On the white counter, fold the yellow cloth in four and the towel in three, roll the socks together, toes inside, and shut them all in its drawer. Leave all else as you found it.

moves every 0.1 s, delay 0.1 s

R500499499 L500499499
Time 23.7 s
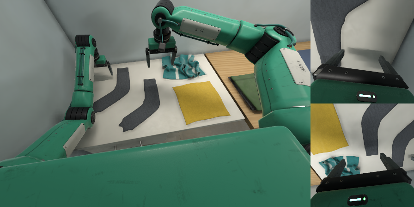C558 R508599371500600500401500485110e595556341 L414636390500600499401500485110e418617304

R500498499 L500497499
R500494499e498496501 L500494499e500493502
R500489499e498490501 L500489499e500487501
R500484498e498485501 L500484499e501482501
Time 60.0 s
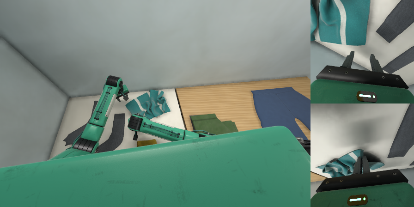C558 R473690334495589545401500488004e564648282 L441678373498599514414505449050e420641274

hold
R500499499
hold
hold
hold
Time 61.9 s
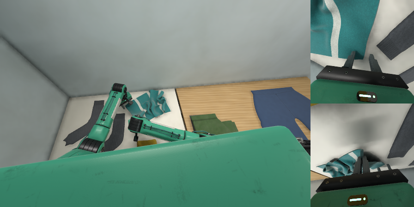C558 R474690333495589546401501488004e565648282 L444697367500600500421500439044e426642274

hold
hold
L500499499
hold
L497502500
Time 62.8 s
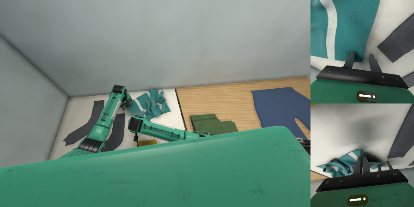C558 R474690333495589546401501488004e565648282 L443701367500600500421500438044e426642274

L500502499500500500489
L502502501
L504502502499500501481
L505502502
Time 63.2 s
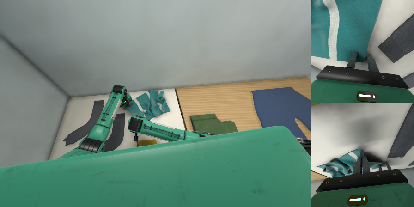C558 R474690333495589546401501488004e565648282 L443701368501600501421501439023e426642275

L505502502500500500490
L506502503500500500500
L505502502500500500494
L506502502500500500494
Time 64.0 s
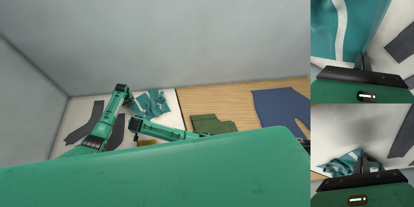C558 R474690333495589546401501488004e565648282 L446701370500600501421501438005e429641278

hold
hold
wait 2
R502496500497498499500 L501494499501499500500
R504492501493496498500 L502486498503498500500
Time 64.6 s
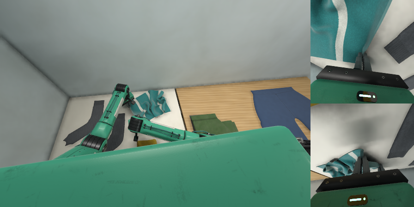C558 R474690333495589546401501488004e565648282 L447701371500600501421501439004e429641278

R508487503489494497500 L502474498506496501500
R510482502487492496500 L502463498508494501500
R513474505487490495500 L502456499509492500500
R515469509490487494500 L503452500510491499500
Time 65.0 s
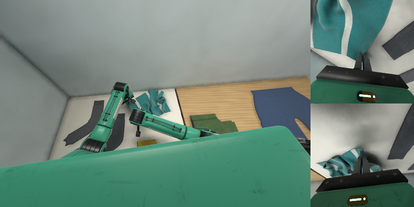C558 R476685334496595532402503479004e566646287 L447691370499600509425505434004e428643273

R517464514495485494500e509484531 L504452502509490499500
R519461518501484494500 L504454503508489498500
R519460519505483494500 L504456504508489497500
R518460518506483495500 L504459504507489497500
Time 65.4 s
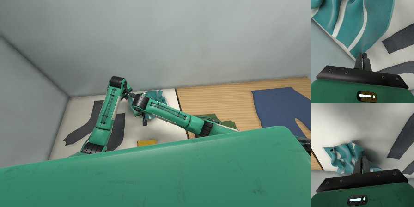C558 R484670340499597524410509458004e570639299 L449670371499597523435516426004e430644271

R517460518507484495500 L504460504507489498500
R517461519507484495500 L504460504507489497500e507496509
R516461519507484495500 L503460504507489497500
R516460519507484495500 L503460504507489497500
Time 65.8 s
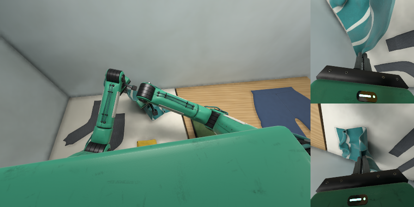C558 R491653348499594533424521438004e577631309 L450653373498594533449527418004e433644273

R516460520507484495500 L504460505507489497500
R516459521507484494500 L505459505507489497500
R515458523507484494500 L505458506507489496500
R514458525507485493500e516467522 L504457507507490496500
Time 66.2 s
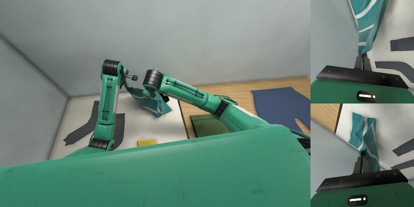C558 R498635358497590543443533425004e584620319 L452636375496591542464538415004e439641278

R513458526508485492500 L504457508507490496500
R512457527508485492500 L505457508508490495500e511487520
R512457529508486492500 L505458509508490495500e510486520
R512457530508486492500 L506457510508491495500e512484520
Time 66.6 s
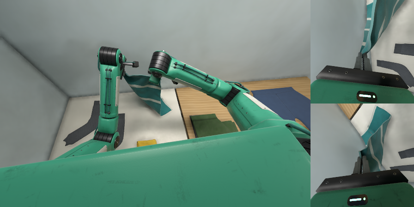C558 R504617369496586552466547419004e591605328 L454617379495586551481549415004e444636285

R511457530508486492500 L506457510508491495500e513482520
R511457530508486492500 L506457510508490494500e513482520
R510457532509487492500 L504457512508490494500
R508460534509488492500 L504460516508492495500
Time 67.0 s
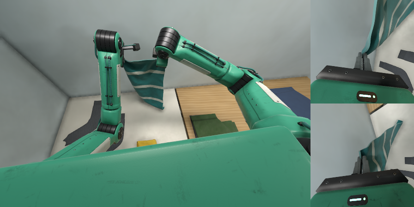C558 R509598383494580560491560420004e596591333 L457599383494580560497560420004e450629294

R504466537508491494500 L502467523508494497500e501479520
R501473538507494497500 L499474529508496498500e486480520
R498483529505497499500 L496484526506498499500e484486515
R496491518504499499500 L496492517
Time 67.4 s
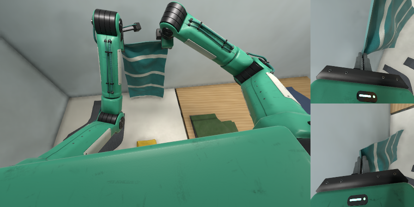C558 R512584400492573568507568427004e597580337 L458584394492573568508568427004e450620303

R497496508 L498496507502500500500
hold
L500499498
hold
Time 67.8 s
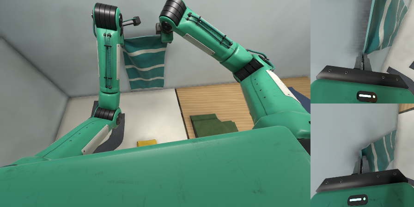C558 R511581405492571570508571430004e596579337 L458582399492571570508570429004e448617305

hold
hold
R498499498 L498499498
R497499498 L497499498
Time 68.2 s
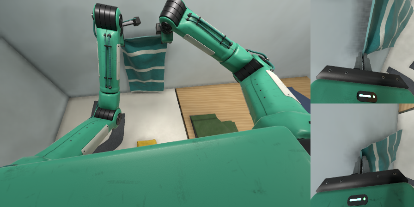C558 R511581405492571570508571430004e596579337 L458582399492571570508570429004e448617305

hold
hold
hold
hold
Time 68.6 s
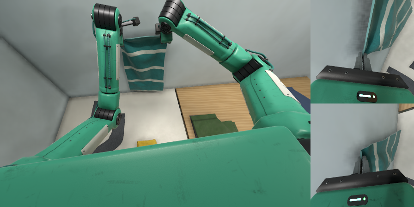C558 R511582405492571570508571430004e595579337 L457582399492571570508570429004e448617305

hold
hold
hold
hold
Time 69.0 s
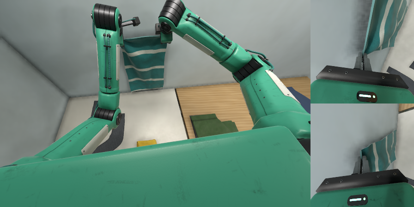C558 R511582405492571570508571430004e595579337 L457582399492571570508570429004e448617305

hold
hold
hold
hold
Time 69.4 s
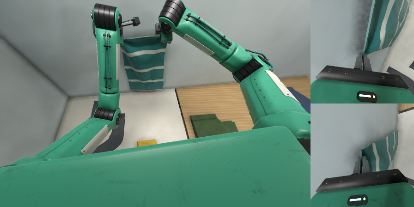C558 R511582405492571570508571430004e595579337 L457582399492571570508570429004e448617305

hold
hold
R500503492 L500504492
R501509484 L501509484
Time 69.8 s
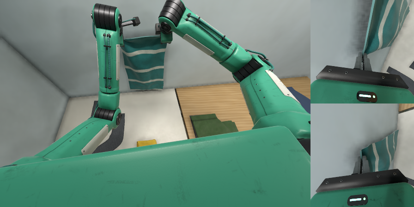C558 R511582405492571570508571430004e595579337 L457582399492571570508570429004e448617305

R503517473 L502516472501500499500
R504523462 L503522461
R504526455 L504525455e498531467
R504525452 L505525452e497530465
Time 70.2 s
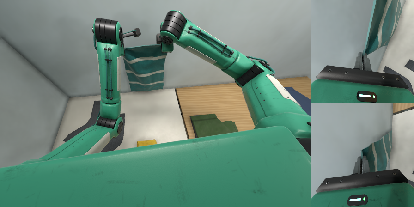C558 R512589394492571570508571430004e600584334 L458589388492571570508571430004e449627296

R505526452 L504526452e499529461
R505528453499500500500 L504528453e499528458
R505530455 L504530454e497526456
R504532456 L504532456e496524453
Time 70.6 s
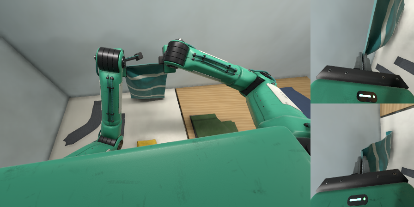C558 R514601374491571570508571430004e606592328 L461601368492571570508571430004e448640279

R504535458499500500500 L504535458499500500500e495522449
R504536459498500499500 L504537459498500500500e493519447
R504538460498500499500 L504538460e491516444
R503538461 L503538461499499499500e490512443
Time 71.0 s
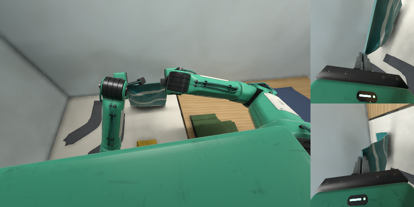C558 R516616356491572569508570429004e610601321 L463617350492572569508570429004e446650257

R503538461498500500500 L503538461499499499500e489508441
R504537461 L504537461499500500500e487505441
R504538460 L504538460498500500500e486501441
R504537460498500499500 L504537460498500499500e485496442
